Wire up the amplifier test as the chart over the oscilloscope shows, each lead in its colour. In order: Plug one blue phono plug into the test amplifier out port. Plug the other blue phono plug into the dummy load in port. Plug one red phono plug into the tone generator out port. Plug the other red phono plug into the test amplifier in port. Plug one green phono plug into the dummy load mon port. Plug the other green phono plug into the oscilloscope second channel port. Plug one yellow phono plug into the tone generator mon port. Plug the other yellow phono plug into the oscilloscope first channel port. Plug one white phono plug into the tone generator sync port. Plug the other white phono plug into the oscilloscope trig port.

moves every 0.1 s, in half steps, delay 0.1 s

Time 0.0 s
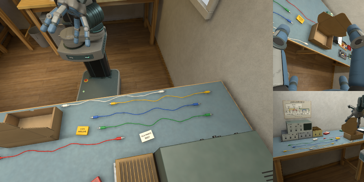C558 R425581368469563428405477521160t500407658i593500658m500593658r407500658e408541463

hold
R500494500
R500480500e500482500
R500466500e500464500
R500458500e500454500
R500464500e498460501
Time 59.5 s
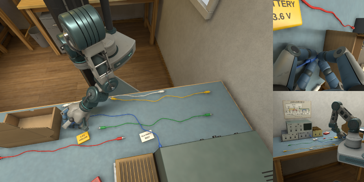C558 R411659299429564471431446548011t500481656i511500653m500511653r482500656e462551334

hold
hold
R500494503
R500486503e486486518
R498472507e474476532
R497460510e468472540
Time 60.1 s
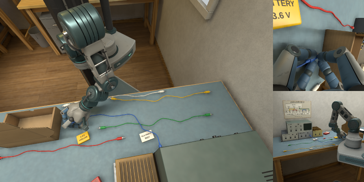C558 R411658299429564471431446548010t500482655i510500653m500510653r482500656e461550335

R503446513500496500500e463460554
R507436515500492500500e454458565
R511430514500486500500t500508496i493500496m500493496r515500492e448456577
R518432511500482500500t500511495i489500494m500489494r518500490e451460575
R529440505500478500500t500513493i486500491m500486491r521500487e460470566
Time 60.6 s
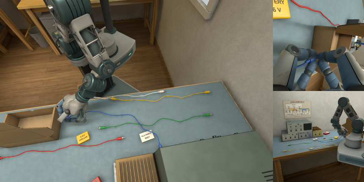C558 R412643303431564467428446544010t500482655i510500653m500510653r482500656e450540351

R540450500500476500500t500515492i483500489m500483489r524500485e470480556
R551462494500476500500t500516491i481500487m500481487r527500483e485486539
R559472488500474500500t500515492i483500488m500483488r525500484e497490525
R571486481501470502500t500509496i491500495m500491495r517500491
R580494479498468501500t500506497i496500497m500496497r512500494
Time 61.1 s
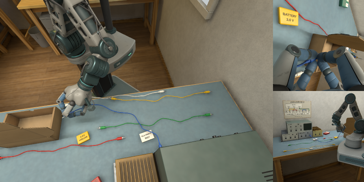C558 R422631302439565454421446530007t500483655i509500652m500509652r483500655e444534364

R587498479498466501500
R591498478500464500500m500495497
R594500481500462500500
R595500486500460500500
R596500490500462500500t500508497i493500497m500493497r514500493
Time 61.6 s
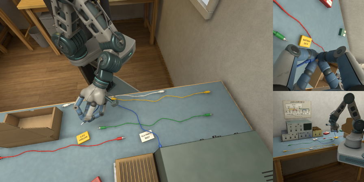C558 R447630296457564436416446502010t500482655i510500652m500510652r482500656e450534365

R595500493500462497500
R595500496500462497500
R593500497500462500500t500509496i492500495m500492495r515500492
R592504495500462500500t500507496i494500496m500494496r513500493
R588506493500464500500t500506497i495500497m500495497r512500494
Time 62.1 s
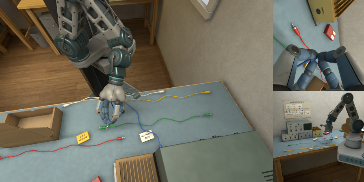C558 R470630294479564426419446476009t500482656i510500653m500510653r482500656e454534366

R580510489499466498500t500507496i494500496m500494496r513500493
R571516481499470498500t500510495i490500494m500490494r517500491
R563526474500472500500t500512494i487500492m500487492r520500488
R556532468500474500500t500515492i483500489m500483489r524500485
R545538460502478499500t500517490i480500486m500480486r528500482
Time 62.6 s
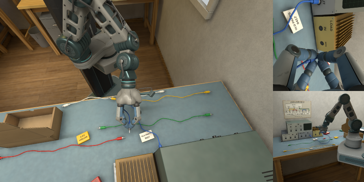C558 R493634289503564423432445451009t500482655i509500652m500510652r482500656e461536363

R536540455502484499500t500519489i478500484m500478484r530500480
R526542455
R517542459499496498500i478500484m500478484
R509536466
R503528470
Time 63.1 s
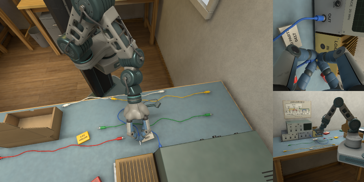C558 R503644279513564425438446443007t500483655i509500652m500509652r483500655e469543353

R501520479
R502514486t500516491i481500486m500481486r527500482
Rt500511495i488500493m500488493r519500489
Rt500506498i496500498m500495498r512500494
R500500500
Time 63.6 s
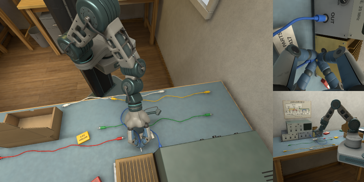C558 R504649273513564424438446443007t500483655i509500652m500509652r483500655e472547348

Ri495500497
Rm500495497r512500494
R499500498
R499500496t500506497i496500497m500496497r511500494
R500500493501500502500
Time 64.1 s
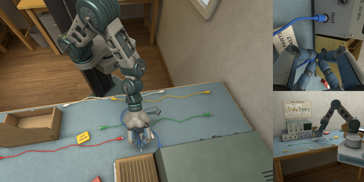C558 R504649273513564424438446443010t500482656i510500653m500510653r482500656e472547348

R502500489i496500498r510500495
R500500487r511500495
R502500489
R501500492t500507497i495500497m500495497r512500494
R502500493
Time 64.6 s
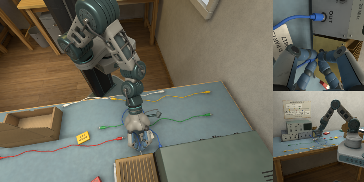C558 R504649270513565425438446443010t500482656i510500653m500511653r482500656e472548347

R502500493
R501500494
hold
hold
R500500497
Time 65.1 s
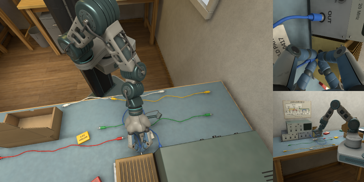C558 R504649269513565425438446443010t500482656i510500653m500511653r482500656e472548346

hold
R501500494i494500497m500493497r514501493
R501500492499500498500t500510495i490500494m500490494r517501490
R501500494488500497500t500512494i487500492m500487492r520501488
R499500496474502495500t500514492i485500490m500485490r523501486
R502500499468502494500t500516491i482500488m500482488r526500484
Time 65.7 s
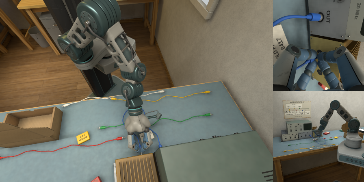C558 R504649269514561422438444446008t500482655i509500652m500510652r483500655e473549346

R502498499471500495500t500520488i476500482m500476482r532500478
R500498497488500497500t500522486i473500479m500473479r535500474e507524510
R501498494503500500500t500523486m500473479r535500474
R503496490508500501500i473500478
R503500488507500502500
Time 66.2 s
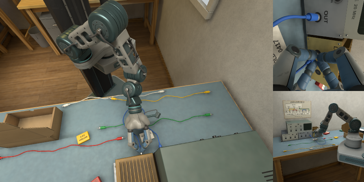C558 R504649268515551415436439453006t500484654i508500652m500509652r484500655e478556348

R503500485r535500474
R503500480
R503500478
R505500476
R504500469
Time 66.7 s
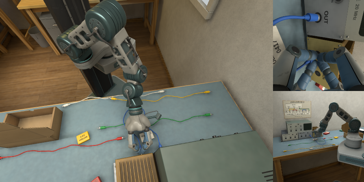C558 R505649267514554417437440450005t500484654i508500652m500509652r485500654e476554346

R506500465
R506500468
R505502466
hold
hold
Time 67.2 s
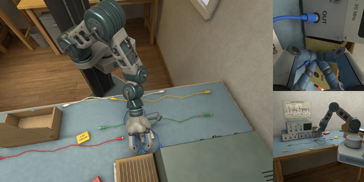C558 R505649266514555418437440450005t500484654i508500652m500509652r485500654e476554345

R502502483
R499502496t500521487i474500479r533500476
R499502498t500514492i482500487m500482487r524500484
Rt500501499i501500499m500501499r506500497
Rt500492503i515500505m500515505r492500503
Rt500490504i516500506m500516506r489500504
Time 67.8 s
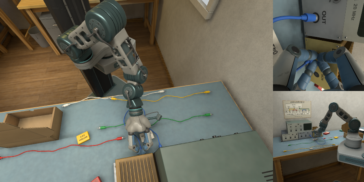C558 R505649266514553417437440451007t500484654i509500652m500510652r485500654e477554346

Rt500490504r488500504
R498502494t500492503i515500506m500515506r489500503
R499496498t500498501i517500506m500517506r496500501
R501488504t500501499i518500506m500518506r501500499
R500476513t500503499i518500506m500518506r503500499
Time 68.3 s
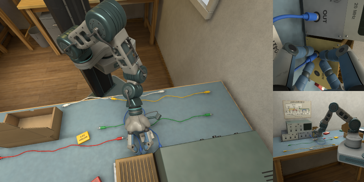C558 R504649267514553416437440451026t500472659i517500654m500517654r472500658e476554347

R496466521i516500505m500516505
R490460530i512500504
R485456539503500500500t500503500i498500501m500497501r503500500
R479458539504500502500t500505498i486500495m500486495r508500497
R471464532507502502500t500502500i488500497m500489498r503500500
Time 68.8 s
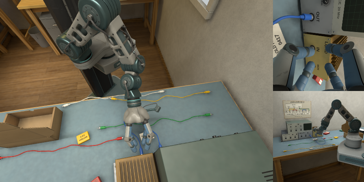C558 R503640274514553417437440451040t500475658i535500660m500535660r475500657e471546353

R464474522511502502500t500506498i485500494m500486494r508500497
R457480513514502502500t500511495i481500491m500482491r515500493
R447490503518504504500t500502499i496500498m500496498r502500499
R441498495522506503500t500495502i506500503m500505503r494500503
R432508487525506503500t500492504
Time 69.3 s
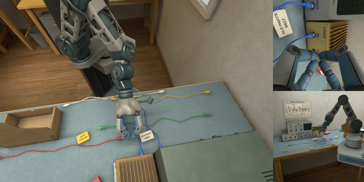C558 R492633279512562422437444446009t500486654i512500652m500513652r488500652e458536358

R423514478528506504500r493500503
R415518474532506503500
R408518472535506503500
R403520471535508503500
R405522472537508502500
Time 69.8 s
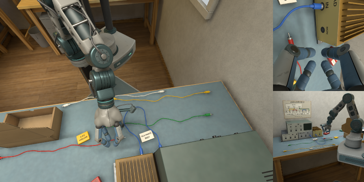C558 R472638275506580441435458437025t500478658i522500657m500522657r478500657e442533354

R409526474537506502500
R412528474534506502500
R422534477528506501500
R433540481524506502500e475534454
R446542486514504502500
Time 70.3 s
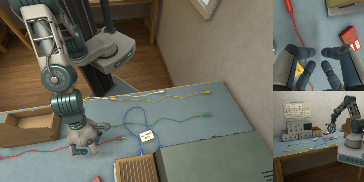C558 R450644269502594465432476431025t500478658i522500657m500522657r478500657e432537343

R456542488506502501500
R467540493
R476534495500500500500
R484526499
R492518499
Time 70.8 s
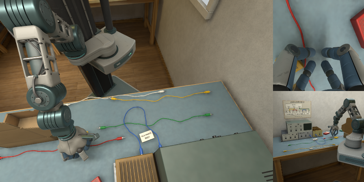C558 R437656266500597474430482431025t500478658i522500657m500522657r478500657e428544335

R493510508
R495502516
R494498522
R494498525
R493500528
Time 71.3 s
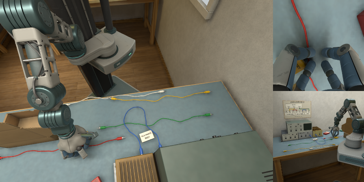C558 R435658269500597474430482431025t500478658i522500657m500522657r478500657e427544336

R495500529
R495500529
R493500528
R494500525
R496500521
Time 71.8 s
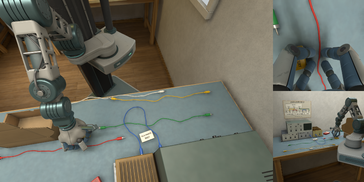C558 R434658276500597474430481431025t500478658i522500657m500522657r478500657e426541340

R497500512
hold
hold
hold
R503492498
R505482496
